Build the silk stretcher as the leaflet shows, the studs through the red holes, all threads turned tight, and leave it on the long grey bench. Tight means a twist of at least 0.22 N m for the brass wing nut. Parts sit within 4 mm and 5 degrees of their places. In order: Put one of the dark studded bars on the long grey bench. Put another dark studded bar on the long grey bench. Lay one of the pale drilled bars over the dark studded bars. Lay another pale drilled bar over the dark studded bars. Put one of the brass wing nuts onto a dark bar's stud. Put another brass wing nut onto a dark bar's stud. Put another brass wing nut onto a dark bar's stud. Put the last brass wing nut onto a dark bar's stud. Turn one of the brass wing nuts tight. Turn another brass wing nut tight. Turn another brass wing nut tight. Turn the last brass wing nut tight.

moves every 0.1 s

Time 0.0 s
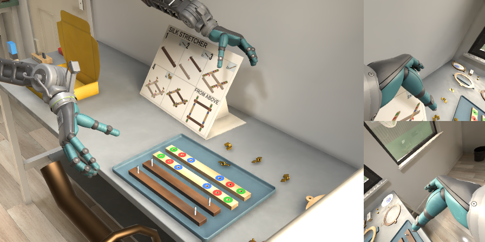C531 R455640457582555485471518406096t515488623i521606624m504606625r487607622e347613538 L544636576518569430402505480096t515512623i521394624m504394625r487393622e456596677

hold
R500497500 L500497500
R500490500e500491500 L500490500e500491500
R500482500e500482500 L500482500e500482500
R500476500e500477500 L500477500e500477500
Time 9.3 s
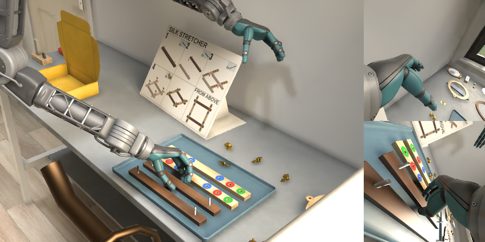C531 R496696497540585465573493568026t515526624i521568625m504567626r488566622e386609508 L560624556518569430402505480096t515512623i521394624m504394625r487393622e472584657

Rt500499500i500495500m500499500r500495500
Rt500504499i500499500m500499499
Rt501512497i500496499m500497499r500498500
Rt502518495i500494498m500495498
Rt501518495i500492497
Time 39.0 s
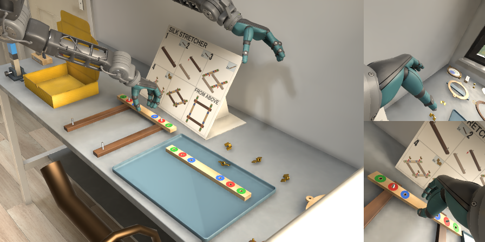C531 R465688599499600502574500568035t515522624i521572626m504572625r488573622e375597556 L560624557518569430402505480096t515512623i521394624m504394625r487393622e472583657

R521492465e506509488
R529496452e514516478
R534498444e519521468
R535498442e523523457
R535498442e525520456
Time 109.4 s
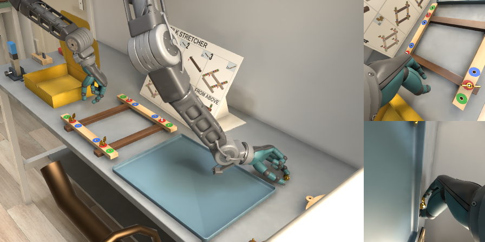C531 R573699507575555463545499589022t513520624i515571625m507543574r490540566e483593492 L416685605459591492411458483010t515471624i516436625m506457574r490460566e344586643

Rt502506499i501494499m500500497r500500497
Rm500500497r500500497
hold
Rm500500497r500501498
R500500500
R500499500
R499497500t502504500i501495499r500500499
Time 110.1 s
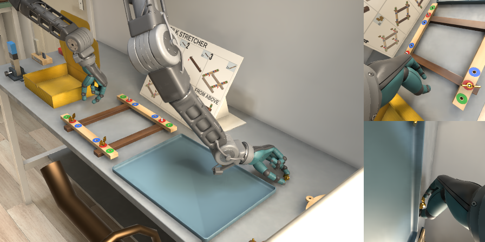C531 R573699507575555463545499589021t514521624i515570625m507543568r490541561e483593491 L416685605459591492411458483010t515471624i516436625m506457574r490460566e344586643

R499489500i500496499
R499482500500500501500t500505499
R495479504502499504500
R487481510505498509500
R478483516507497514500
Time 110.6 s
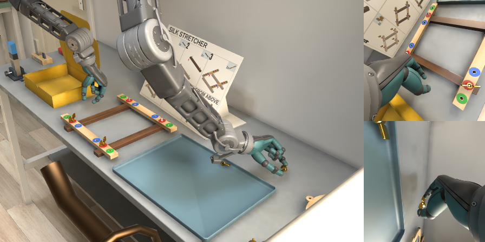C531 R570691509571561466544499590021t515521624i515571625m507543568r490541560e477587483 L416685605459591492411458483010t515471624i516436625m506457574r490460566e344586643

R472484522508496518500
R469485526509495520500
R467486530509495520500
R465487531509495520500
R461489531509495521500t499504500
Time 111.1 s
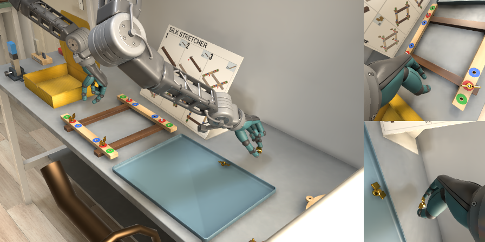C531 R553684524547586482537499593021t515521624i515571625m507543568r490541560e462584479 L415685605458591492411458483010t515471624i516436625m506457574r490460566e344586643

R463489531508495521500e486498500
R462491533507496521500
R459494537507496522500
R459494538507495522500
R458494540507495522500
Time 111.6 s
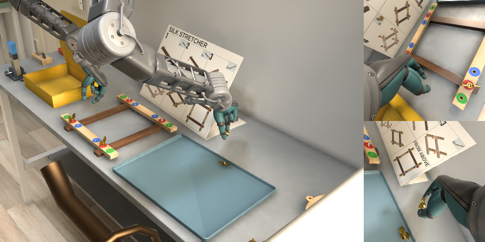C531 R530680542511599498530499595021t514521624i515570625m507543568r490541560e458583479 L416685605459591492411458483010t515471624i516436625m506457574r490460566e344586643

R455496542506496522500
R453498544506496522500e511507505
R452499545506495522500e510511509
R452500547506495522500t500506499i501495499e507517516
R450501549505496522500e503521522
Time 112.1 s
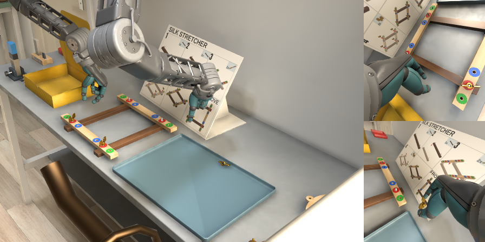C531 R504678566471595508522499597021t513521624i515570625m507543568r490541560e463588483 L416685605459591492411458483010t515471624i516436625m506457574r490460566e344586643

R448502551505496522500e501524526
R447504552505496522500e499526531
R445505554504496523500t500504499e497527537
R443506556503495523500e495526543
R442507558503495522500t501505499
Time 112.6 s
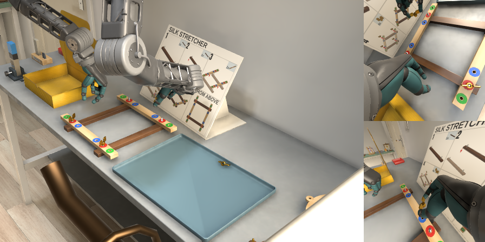C531 R477679592438578511516499599021t513521624i515570625m507543568r490541560e462601501 L416685605459591492411458483010t515471624i516436625m506457574r490460566e344586643

R443507557503496521500
R451508548503497517500
R463509536502498513500e500511536
R480510520501499507500e506506522
R494510507e508503510
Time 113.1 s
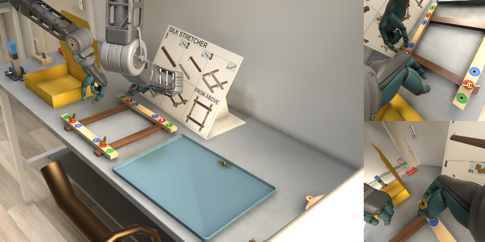C531 R450683617416553509510499600021t513521624i515570625m507543568r490541560e461609522 L416685605459591492411458483010t515471624i516436625m506457574r490460566e344586643

hold
R501502499500500500500
R500500500
hold
R500500500499500500500
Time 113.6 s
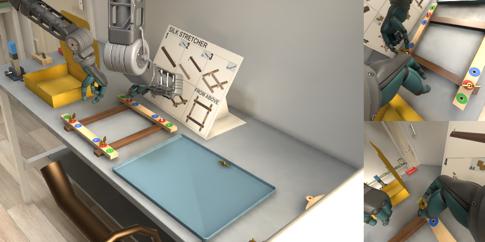C531 R450685618416553509510499600021t513521624i515570625m507543568r490541560e462609523 L416685605459591492411458483010t515471624i516436625m506457574r490460566e344586643

R500501500498500501500
R500503500498500502500e508501500
R500503500498500502500e511501500
R501503500498500501500e509500500
R500503500499500501500e505500501
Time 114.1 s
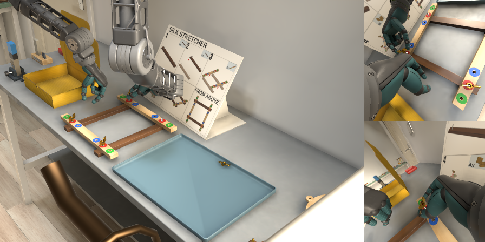C531 R450686618414551507509502600021t513521624i515570625m507543568r490541560e466610523 L416685605459591492411458483010t515471624i516436625m506457574r490460566e344586643

R499503500
hold
hold
hold
R501500500499500499500
R501501499499500498500
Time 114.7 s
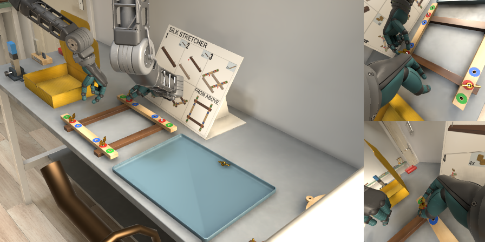C531 R450687618414551507510503599021t513521624i515570625m507543568r490541560e466610523 L416685605459591492411458483010t515471624i516436625m506457574r490460566e344586643

R500503499
R499504500
R500503501
hold
hold
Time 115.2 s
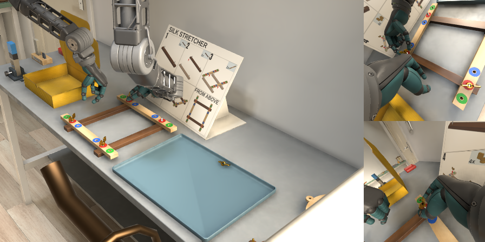C531 R450688617415552506510503599021t513521624i515570625m507543568r490541560e466610524 L416685605459591492411458483010t515471624i516436625m506457574r490460566e344586643

hold
R499501500
R499503500t500504500i500497500
Rt500501500i500499500
Rt500499500i500501500
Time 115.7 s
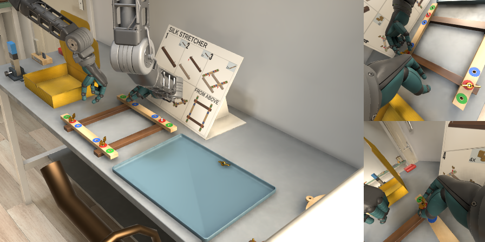C531 R450689617415552506510503599021t513521624i515571625m507543568r490541560e466610524 L416685605459591492411458483010t515471624i516436625m506457574r490460566e344586643

Rt500497500i500503500
Rt500496500i500504500
hold
Rt501498500i500503500m500500503r500500502
Rm500500504r500499504
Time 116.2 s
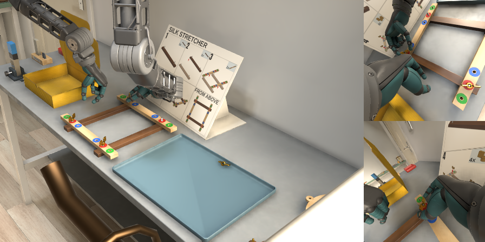C531 R450689617415552506510503599028t513517624i515575625m507543569r490541561e466610524 L416685605459591492411458483010t515471624i516436625m506457574r490460566e344586643

R500499500t502506500i500495500m499500506r500499506
R501491499i500495500m499500503r500500503
R503483496500501499500m500500502r500500502
R510485487499502497500i500498500
R518492476497504494500t500504499i500495499m500500498r500500498
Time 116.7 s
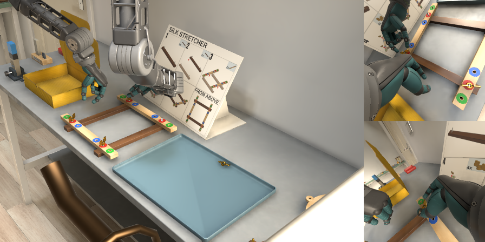C531 R452684615416554507511504599020t515522624i515572625m506543574r490540566e466609518 L416685605459591492411458483010t515471624i516436625m506457574r490460566e344586643

R528496463495507490500t500504499m500500497r500500497
R535498454494509488500t500501500i500499500m500501501r500500501
R538499449493509487500t500498501i500503501m500500502r500500502
R539499450493509487500
R539499450492509487500m500500501
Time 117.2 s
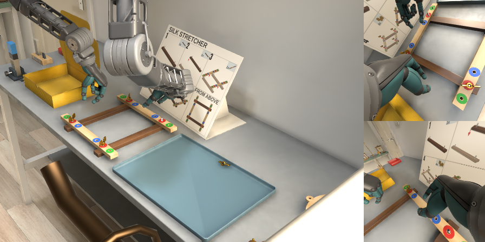C531 R470683592431572512527511596019t515523624i515571625m506543574r490540566e467598495 L416685605459591492411458483010t515471624i516436625m506457574r490460566e344586643

R539500450491510487500
R539500450490510488500
R538500450490509489500e499474473
R538500451490509489500
R538500451489509489500
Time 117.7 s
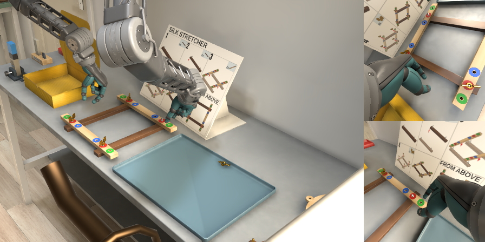C531 R492684565450586508547519586020t515523625i515571626m506543574r490540566e468584479 L416685605459591492411458483010t515471624i516436625m506457574r490460566e344586643

R539500451488509489500
R539500451488510490500
R539501452487510491500e492489492
R539501452487509491500e491494496
R539501452487509492500
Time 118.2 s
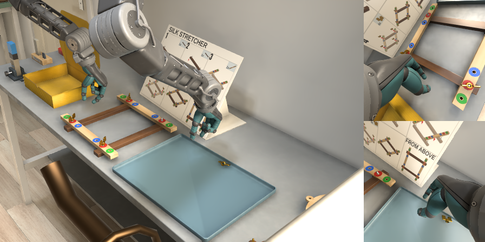C531 R513684538467594494565527571020t515523625i515571626m506543574r490540566e466576473 L416685605459591492411458483010t515471624i516436625m506457574r490460566e344586643

R538501453487509493500
R532501461488508494500
R523502471491506496500
R513506484495503498500
R505508494
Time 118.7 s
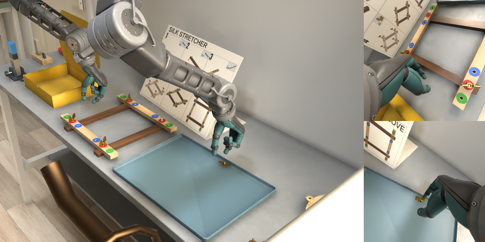C531 R528685519474595481575532557020t515523625i515571626m506543574r490540566e465576473 L416685605459591492411458483010t515471624i516436625m506457574r490460566e344586643

R500506499499500499500
hold
hold
hold
R499503500
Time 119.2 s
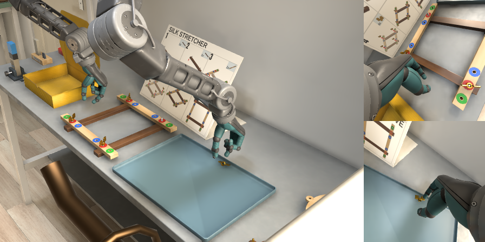C531 R528687519475595481576532557020t515523625i515571626m506543574r490540566e465577474 L416685605459591492411458483010t515471624i516436625m506457574r490460566e344586643

R499506500500499501500
R499507500
R499507499
R498508500
R500507500
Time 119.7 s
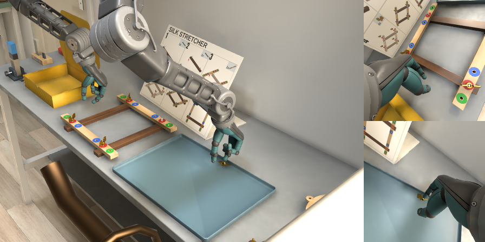C531 R527691519474595480575533558020t515523625i515571626m506543574r490540566e466579475 L416685605459591492411458483010t515471624i516436625m506457574r490460566e344586643

R501504500
hold
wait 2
Ri499500500
hold
hold
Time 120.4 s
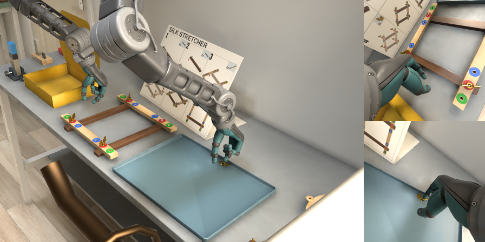C531 R528691519474595481575532558019t515523625i515570625m506543574r490540566e466579476 L416685605459591492411458483010t515471624i516436625m506457574r490460566e344586643

R498502499
R494502497i500501500
R489501494
R486502493
R487502494
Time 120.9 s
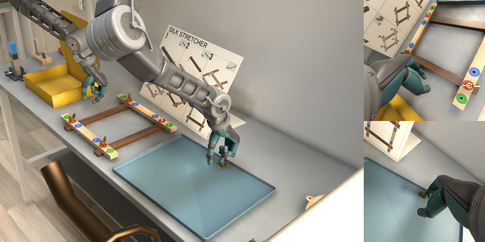C531 R524691517474595481575532558019t515523625i515570625m506543574r490540566e464578475 L416685605459591492411458483010t515471624i516436625m506457574r490460566e344586643

R488501495
R490500495
R492500496
R493501497
R495502497
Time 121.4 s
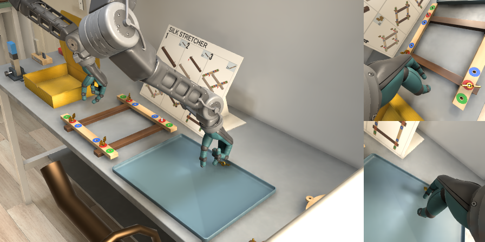C531 R519692515474595480575533558020t515523625i515571625m506543574r490540566e461576473 L416685605459591492411458483010t515471624i516436625m506457574r490460566e344586643

R496502498
hold
hold
hold
R500493500
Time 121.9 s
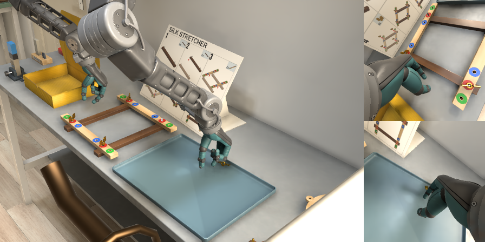C531 R518692514474595480575533558020t515523625i515571625m506543574r490540566e460576473 L416685605459591492411458483010t515471624i516436625m506457574r490460566e344586643

R501486500500499502500
R503487500502499507500
R506491501504499513500
R507495502505497517500
R507497503506495517500
